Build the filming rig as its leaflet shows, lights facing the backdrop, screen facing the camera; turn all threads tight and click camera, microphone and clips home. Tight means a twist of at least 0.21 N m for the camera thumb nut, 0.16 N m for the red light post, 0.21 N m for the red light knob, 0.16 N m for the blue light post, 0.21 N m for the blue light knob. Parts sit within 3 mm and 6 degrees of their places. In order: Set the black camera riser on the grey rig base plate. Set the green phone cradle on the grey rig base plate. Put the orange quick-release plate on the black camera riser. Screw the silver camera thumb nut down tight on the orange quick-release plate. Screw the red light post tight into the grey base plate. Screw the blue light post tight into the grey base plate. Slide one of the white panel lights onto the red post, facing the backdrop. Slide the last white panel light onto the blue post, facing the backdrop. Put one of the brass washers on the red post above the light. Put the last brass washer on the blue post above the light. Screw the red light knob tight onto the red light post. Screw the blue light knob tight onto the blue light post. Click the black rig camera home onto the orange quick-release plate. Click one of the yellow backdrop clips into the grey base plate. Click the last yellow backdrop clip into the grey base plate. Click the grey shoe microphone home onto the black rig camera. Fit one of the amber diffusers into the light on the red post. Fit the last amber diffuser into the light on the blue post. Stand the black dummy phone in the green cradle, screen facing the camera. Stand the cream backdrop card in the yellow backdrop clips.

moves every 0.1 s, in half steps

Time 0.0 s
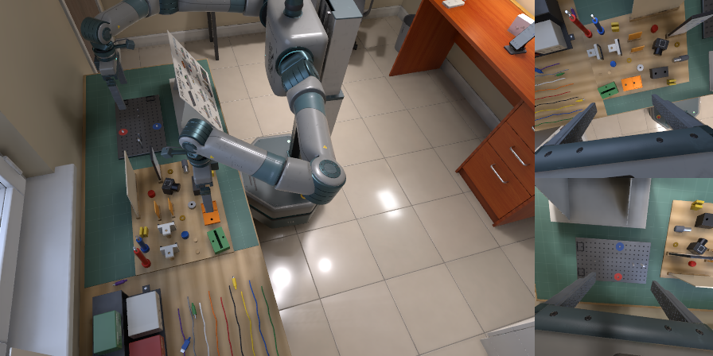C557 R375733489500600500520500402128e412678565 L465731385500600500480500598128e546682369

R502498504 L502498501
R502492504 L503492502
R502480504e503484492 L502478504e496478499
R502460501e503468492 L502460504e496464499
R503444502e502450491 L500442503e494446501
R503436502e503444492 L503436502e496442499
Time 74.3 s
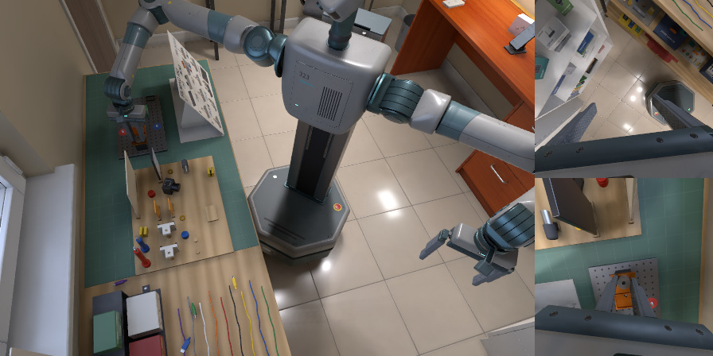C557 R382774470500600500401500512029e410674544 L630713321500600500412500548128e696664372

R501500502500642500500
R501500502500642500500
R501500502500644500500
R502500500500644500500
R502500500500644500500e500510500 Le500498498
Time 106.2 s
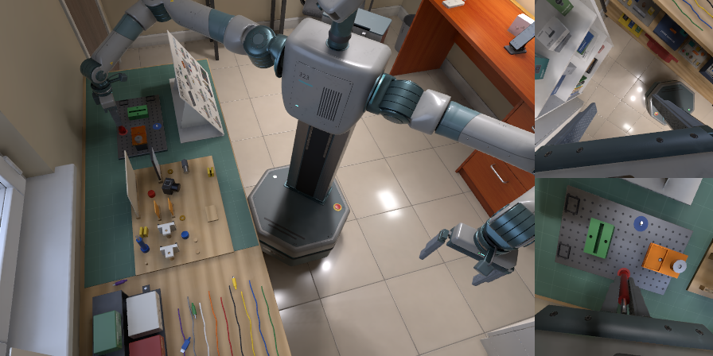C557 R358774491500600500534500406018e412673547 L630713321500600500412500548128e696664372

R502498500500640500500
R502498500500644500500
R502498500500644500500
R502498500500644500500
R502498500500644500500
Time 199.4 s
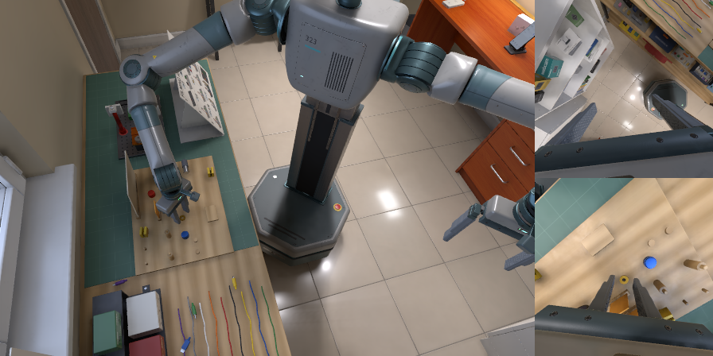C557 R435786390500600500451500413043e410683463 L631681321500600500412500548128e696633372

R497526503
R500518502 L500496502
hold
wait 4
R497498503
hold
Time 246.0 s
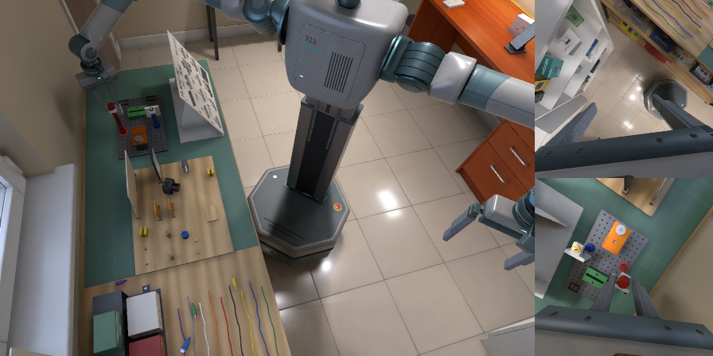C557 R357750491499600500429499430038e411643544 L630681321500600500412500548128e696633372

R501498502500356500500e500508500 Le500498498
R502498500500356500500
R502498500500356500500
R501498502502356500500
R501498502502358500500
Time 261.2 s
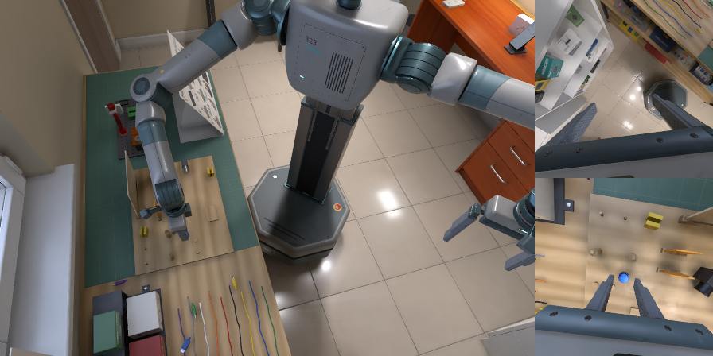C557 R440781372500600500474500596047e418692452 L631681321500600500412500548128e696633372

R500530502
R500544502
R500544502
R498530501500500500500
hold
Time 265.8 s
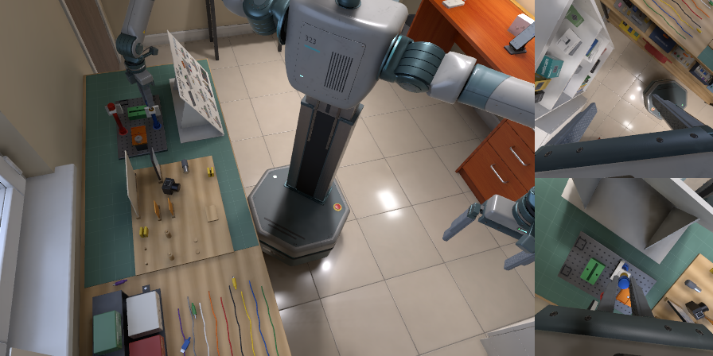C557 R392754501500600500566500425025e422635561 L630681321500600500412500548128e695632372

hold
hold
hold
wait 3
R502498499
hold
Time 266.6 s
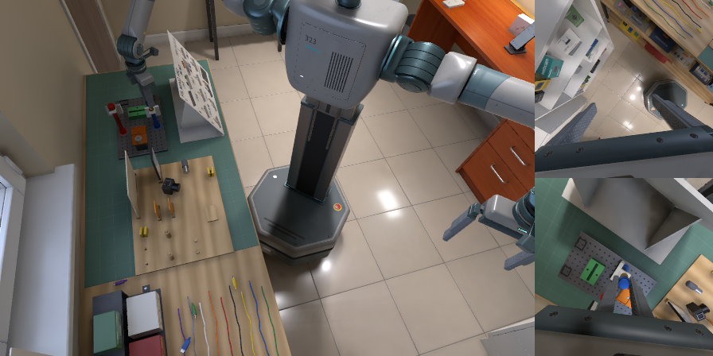C557 R392754501500600500566500425025e422635561 L630681321500600500412500548128e696632372

hold
hold
hold
R501508502
R501518502e494512492
R500522502e494514492
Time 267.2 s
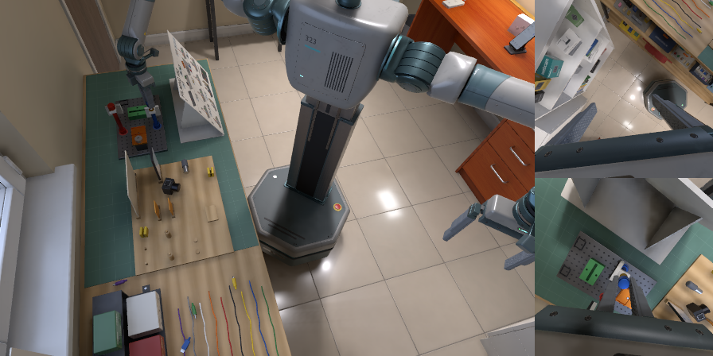C557 R392756501500600500566500425025e421635560 L630681321500600500412500548128e696633372

R500520500
R501518502
R501518502
hold
R502506500
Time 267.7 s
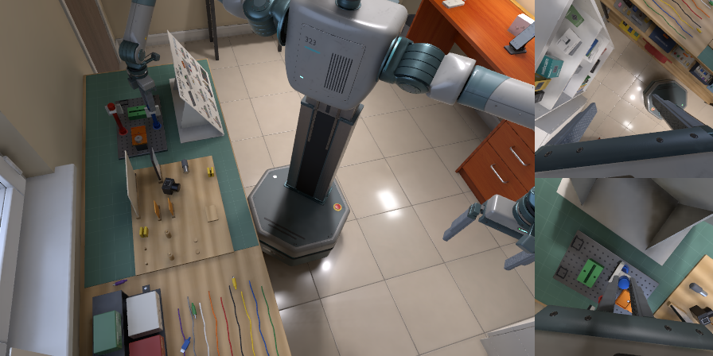C557 R392760501500600500566500425025e420637559 L630681321500600500412500548128e695633372

hold
hold
R500502500500548500500
R500502500500594500500
R500502500498630500500
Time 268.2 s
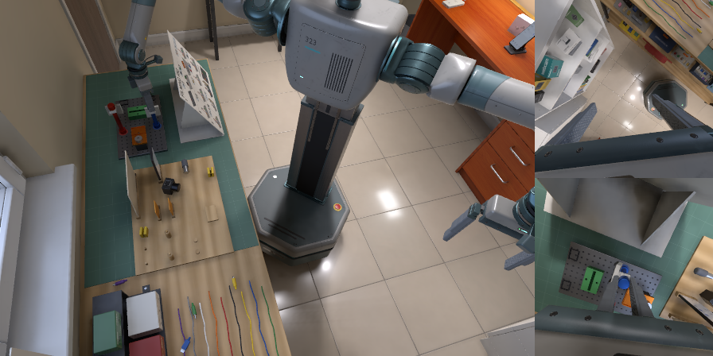C557 R392760501500600500548500412025e420637559 L630681321500600500412500548128e695633372

R500502500498640500500e501510502
R500502500498644500500
R500502500500644500500
R500502500500644500500
R500502500500644500500e501504504
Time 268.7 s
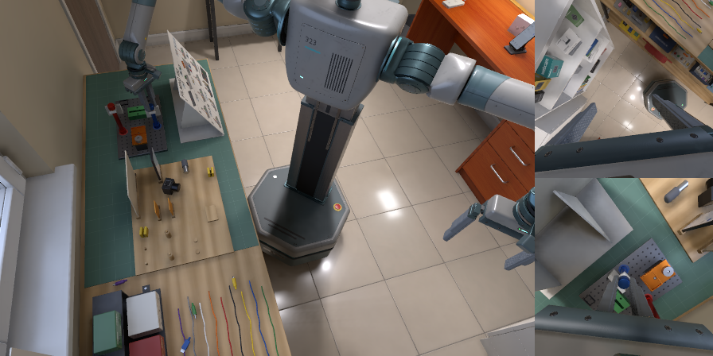C557 R392760500500600500440500420025e420638559 L630681321500600500412500548128e695633372

R500502500498646501500
R500502500498646501500
R500502500500644502500e500506500
R500502500500644502500
R500500502500644502500
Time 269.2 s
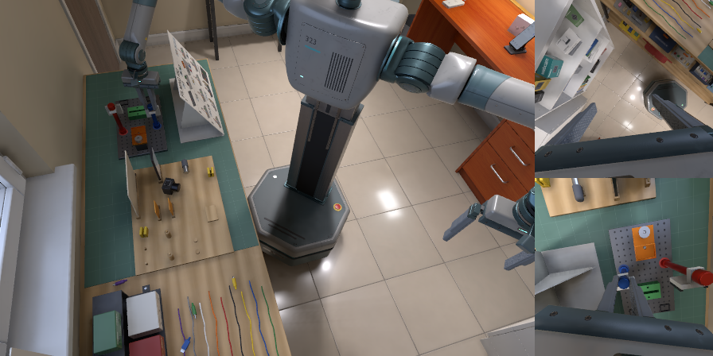C557 R392760500500600500401500514025e421639560 L630681321500600500412500548128e695633372

R500500502498644501500e504508507
R500500502500644502500
R500500502500644502500
R500500502500642502500
R500500502500642502500e501508502
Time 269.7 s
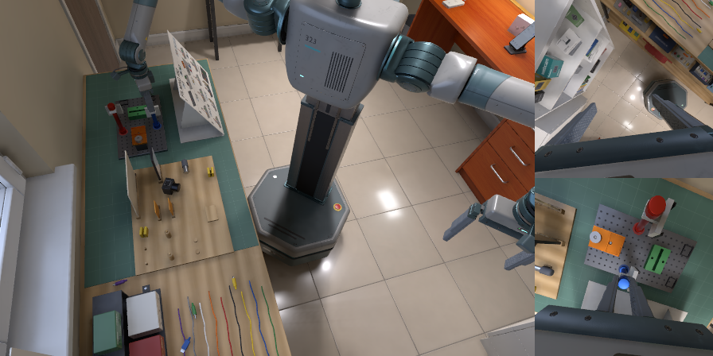C557 R392760500500600500464500593025e421640560 L630681321500600500412500548128e696632372

R500500500500642502500
R500500500500644502500
R500500502500644502500
R500500502500644500500e500508500
R502500500500644500500
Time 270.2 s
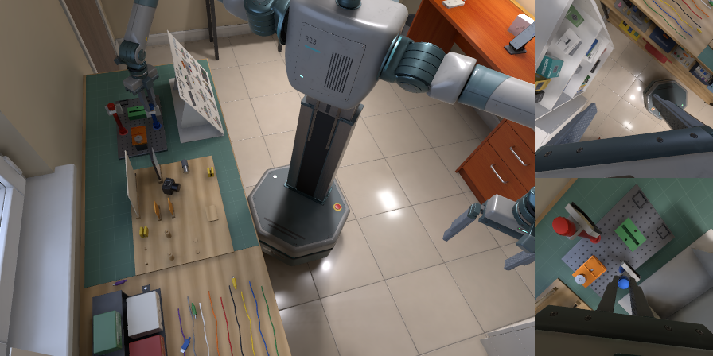C557 R392760501500600500555500583025e422641561 L630681321500600500412500548128e695633372

R502500500500644500500
R502500500500642500500e500510502
R502500500500634500500
R500500500500596500500
R500500500500552500500
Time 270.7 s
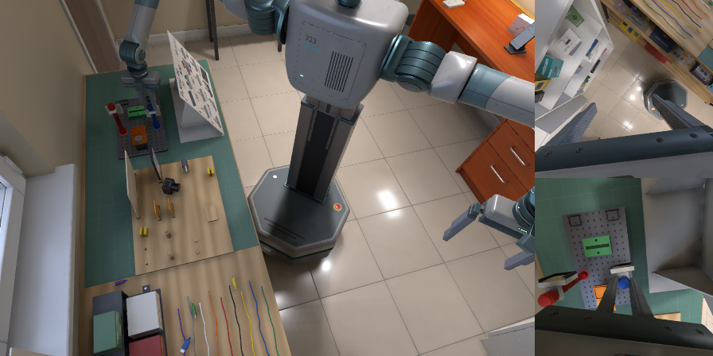C557 R392760501500600500600500496025e422642562 L630681321500600500412500548128e695632372

hold
hold
hold
hold
R500500500500452500512
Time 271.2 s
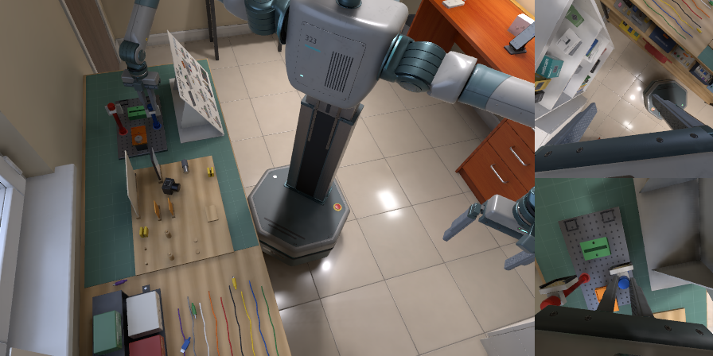C557 R392760501500600500600500492025e422642562 L630681321500600500412500548128e695632372

R500498500500404500500
R501498502500370500500e499498498
R501498502500360500500
R501496502500358500500
R501496502500356500500e499496498
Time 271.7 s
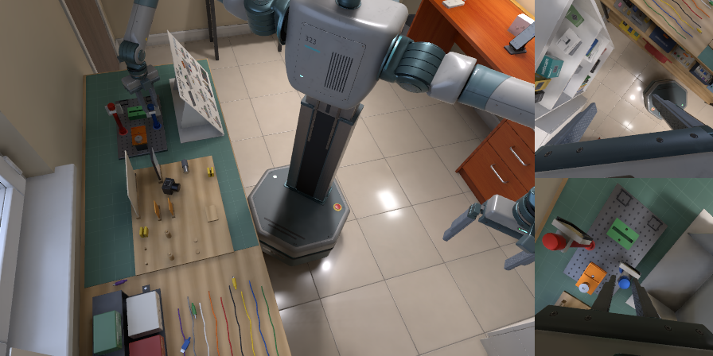C557 R392760500500600500564500577037e422641561 L630681321500600500412500548128e696633372

R501498502500356500500
R500498500500356500500
R502498500500358500500e497498495
R502500500500358500500
R502500500500356500500
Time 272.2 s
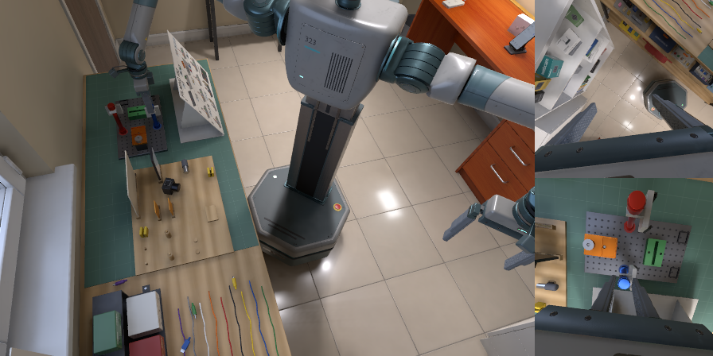C557 R392760500500600500465500594037e421640561 L630681321500600500412500548128e695633372

R501498502500356500500e497496495
R501498502500356500500
R501498502500358500500
R501498502500358500500e499498498
R502500500500356500500
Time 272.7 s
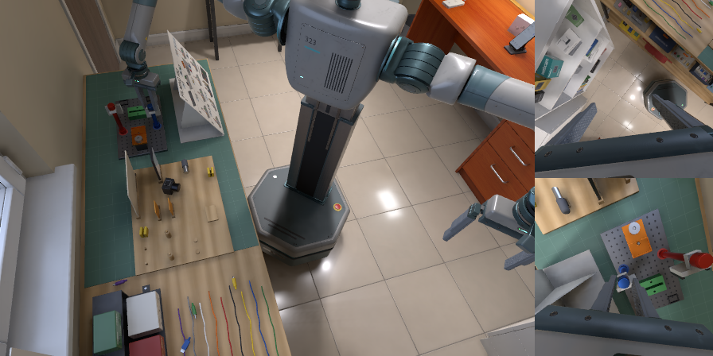C557 R392760501500600500401500515037e421639560 L630681321500600500412500548128e695633372

R500498500500356500500
R500498500500356500500e498496500
R500498502500358500500
R501500502500358500500
R501500502500356500500e499500498
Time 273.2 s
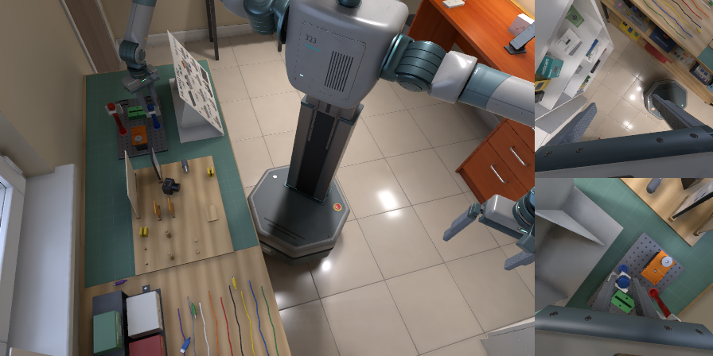C557 R392760500500600500439499421037e421638559 L630681321500600500412500548128e696632372

R501498502500356500500
R502498500500356500500
R501498502500358500500
R502500500500358500500e496500493
R501498502500358500500
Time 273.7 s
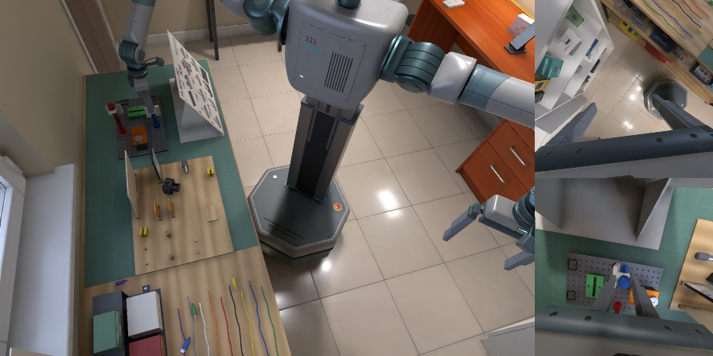C557 R392760500500600499539499408037e420637559 L630681321500600500412500548128e696633372

R502498500500358500500
R501498502500390500500
R500498500500436502500
hold
hold
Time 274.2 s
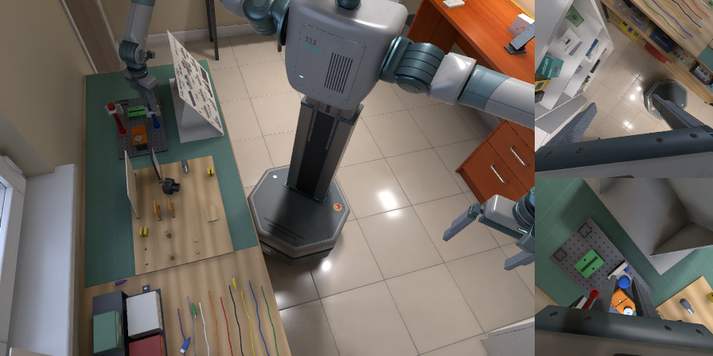C557 R392760500500600500584500446037e420637558 L630681321500600500412500548128e695633372

R501498502
R501498502500500500500
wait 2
R502500500500546500484e501506504
R502500500500594500500
R502500500500630500500
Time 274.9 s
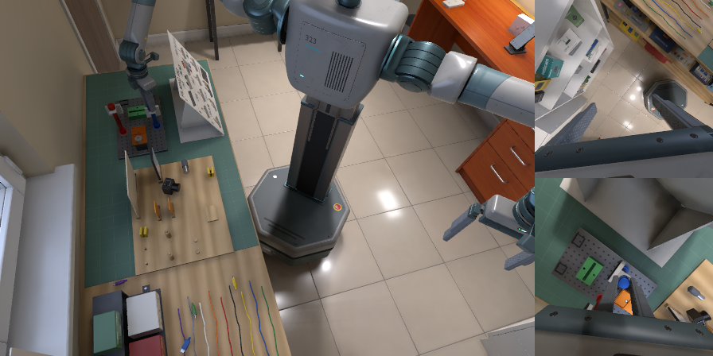C557 R392760500500600500563500422027e420637559 L630681321500600500412500548128e696632372

R502500500500640500500e500506500
R502500500500642500500
R502500500498644500500
R502500500498644500500e503506505
R502500500498644500500
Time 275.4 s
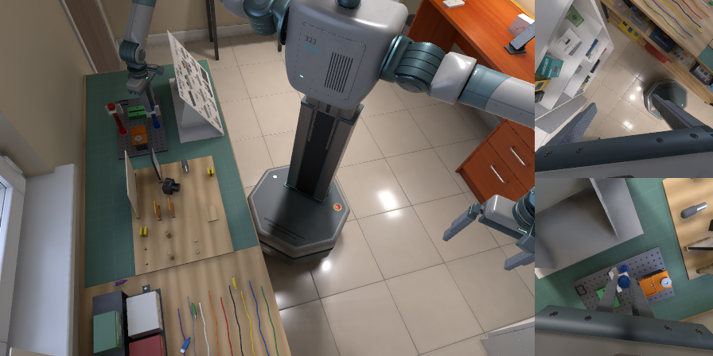C557 R392760501500600500463500407027e420638559 L630681321500600500412500548128e695633372

R502500500500642500500
R502500500500644500500
R500500500500644500500e503506507
R500500500498644501500
R500500500498642501500
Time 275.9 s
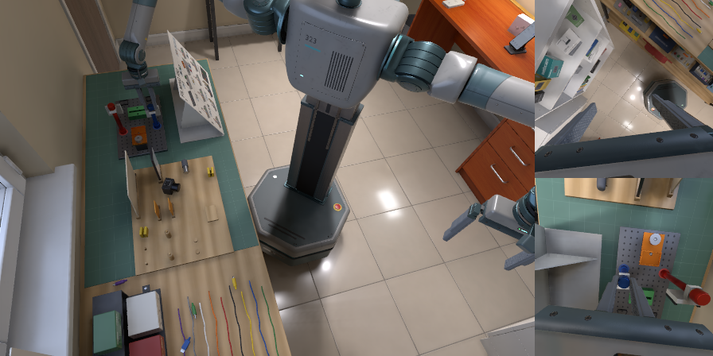C557 R392760501500600500401500487027e421639560 L630681321500600500412500548128e696632372

R500500500500642502500
R500500500500644502500e501506502
R500500500500644502500
R500500500498644501500
R500500500498644501500
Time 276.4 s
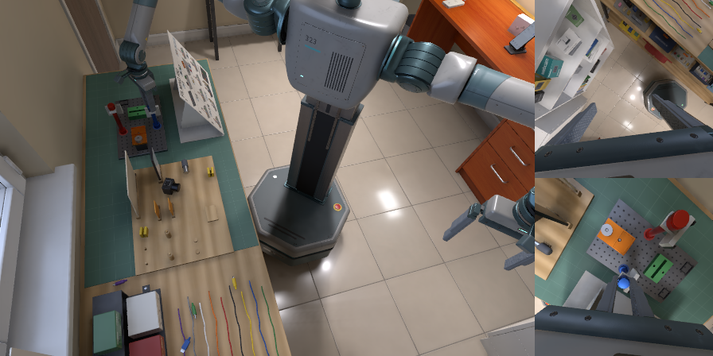C557 R392760501500600500440500580027e421640560 L630681321500600500412500548128e695632372

R500500500498644501500e503508505
R500500500500642500500
R500500500500642500500
R500500500500642500500
R500500500500644500500e503506507
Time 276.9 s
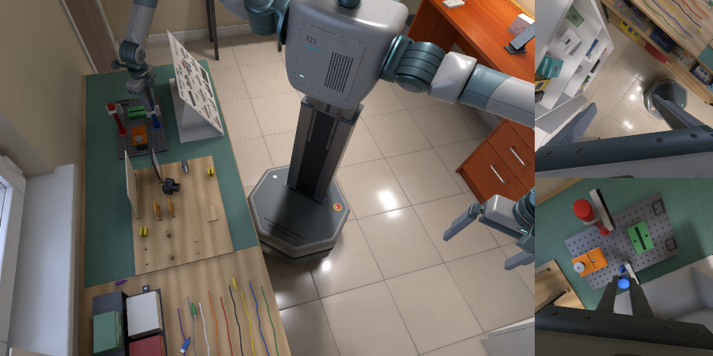C557 R392760500500600500540500592027e421641561 L630681321500600500412500548128e695632372

R500500500500644500500
R500500500500644502500
R500500502500644502500
R500500502500642500500e503506505
R500500502498610500500
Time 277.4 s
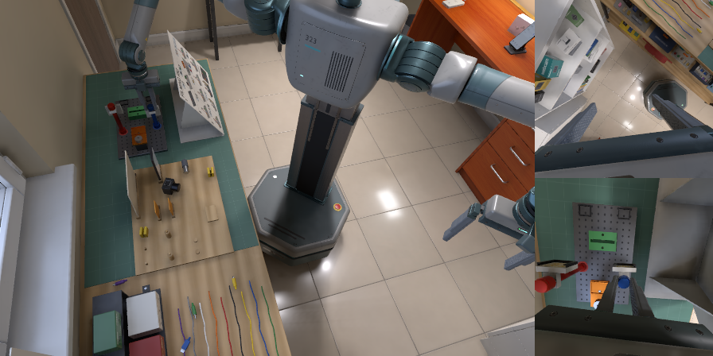C557 R392760500500600500599500511027e422642561 L630681321500600500412500548128e696632372

R500500500500564500500
hold
hold
hold
hold
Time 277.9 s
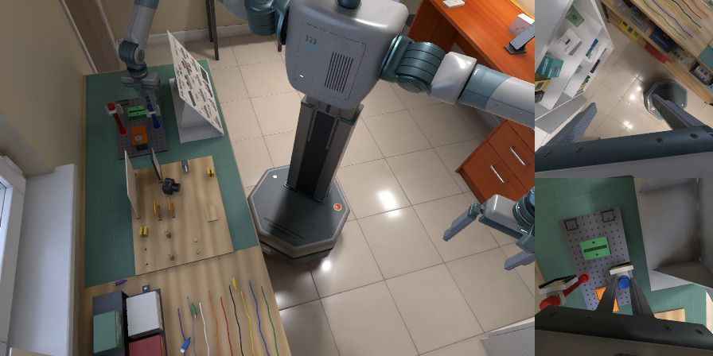C557 R392760500500600500600500492027e422642561 L630681321500600500412500548128e695633372

R501500502498452501511
R501500502498406500500
R501500502500370500500e499498498
R500498502500360500500
R501498502500358500500
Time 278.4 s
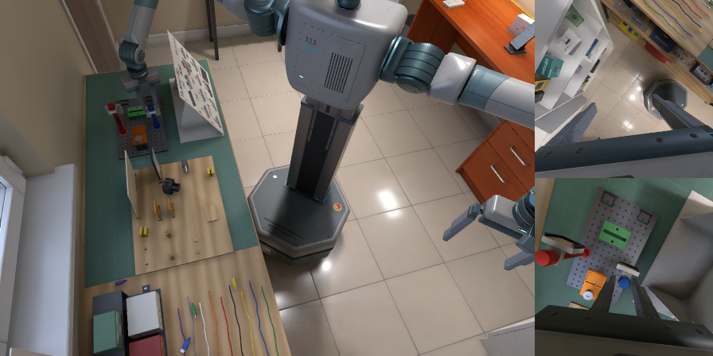C557 R392760500500600500579500561038e422642561 L630681321500600500412500548128e695633372

R501498502500356500500
R502498500500356502500e497498495
R502498500500356502500
R500498500500358500500
R501498502500358500500
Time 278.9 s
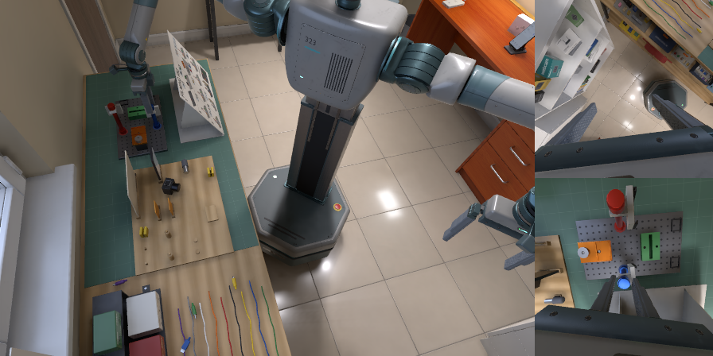C557 R392760500500600500495500600038e421640561 L630681321500600500412500548128e695633372

R501500502500358500500e498498500
R501498502500356500500
R500498500500356500500
R502500500500356500500
R502500500500358500500e499498498
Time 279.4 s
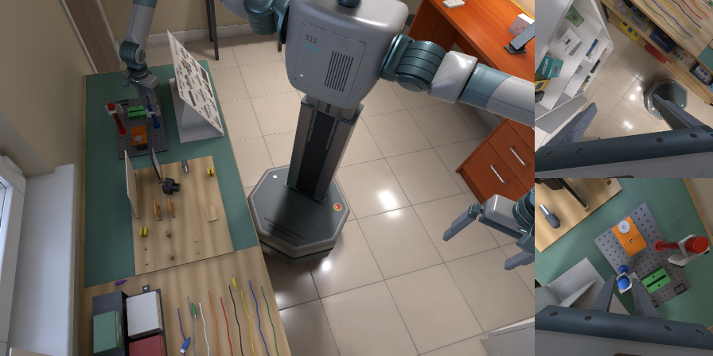C557 R392760500500600500406500535038e421639560 L630681321500600500412500548128e696632372

R500498500500358500500
R501498502500358500500
R501498502500356500500e500498500
R501498502500356500500
R502498500500356500500
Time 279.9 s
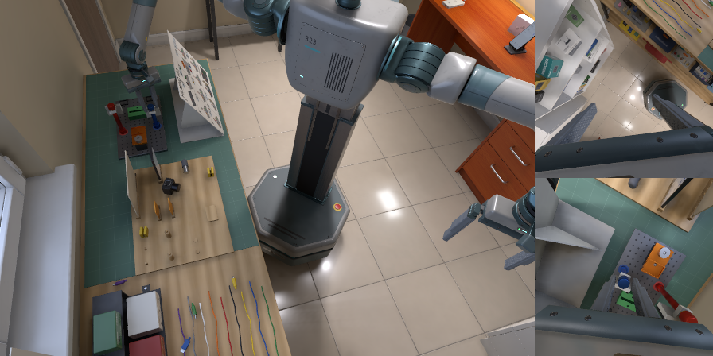C557 R392760500500600500424499436038e421639560 L630681321500600500412500548128e695633372

R502498500500358500500
R502498500500358500500e497496495
R501500502500358500500
R500498502500356500500
R500498502500356500500e497500495
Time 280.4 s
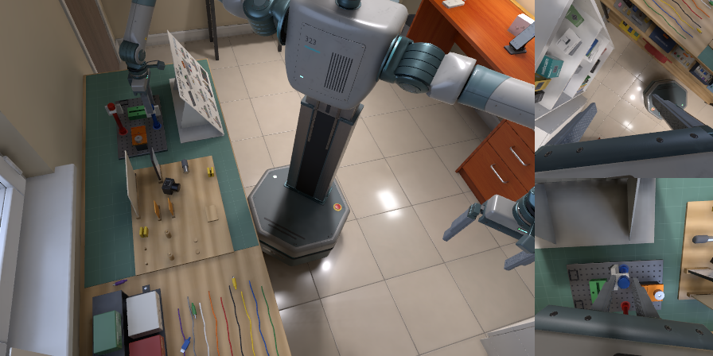C557 R392760500500600499519499402038e420637559 L630681321500600500412500548128e695633372

R501498502500358500500
R501500502500360500500
R501498502500390500500
R502498500500436500500
hold
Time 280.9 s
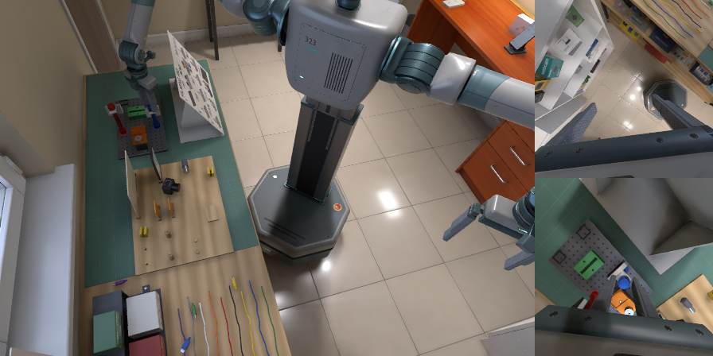C557 R392760500501600500583499444038e420637558 L630681321500600500412500548128e695633372

hold
hold
R500500502500546502484e501510502
R500500502500594502500
R500498502500630500500
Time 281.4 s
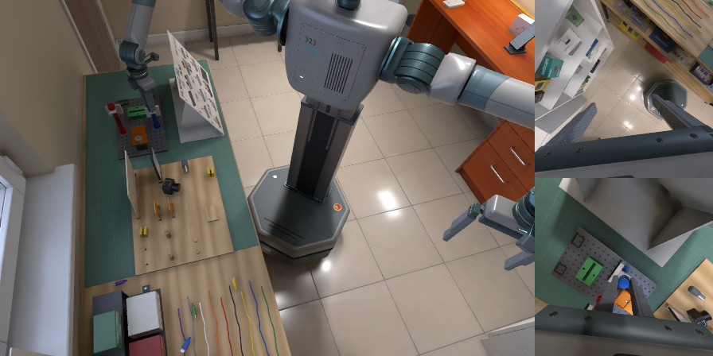C557 R392760500500600500562500422027e420637559 L630681321500600500412500548128e695633372

R501498502500640500500
R502498500500642500500e501504504
R502498500500644500494
R502498500500644500500
R502498500500644500500e501506502
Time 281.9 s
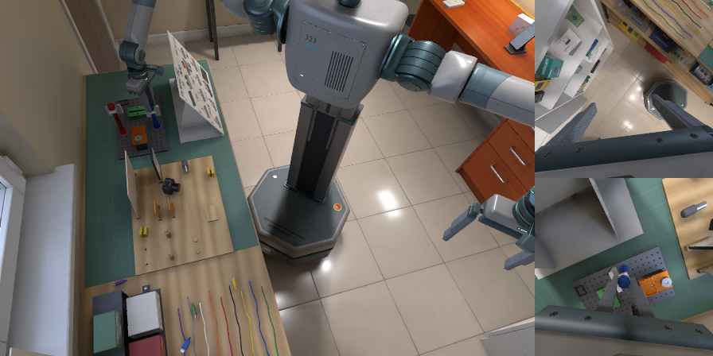C557 R392760501500600500463500407027e420638559 L630681321500600500412500548128e696632372

R502498500498644500500
R502498500498644500500
R502498500500644500500
R500498500500642500500e500506500
R500498500500642502500
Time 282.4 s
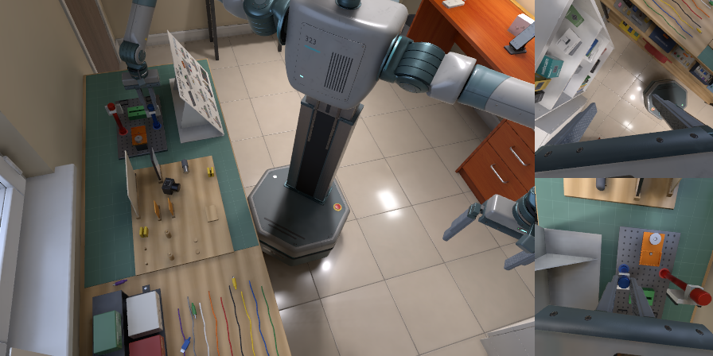C557 R392760501500600500403500477027e421639559 L630681321500600500412500548128e695633372

R500498500498644501500
R500498500500644502500e501508502
R500498500500644502500
R500498500500642502500
R500498500500642502500e503508507
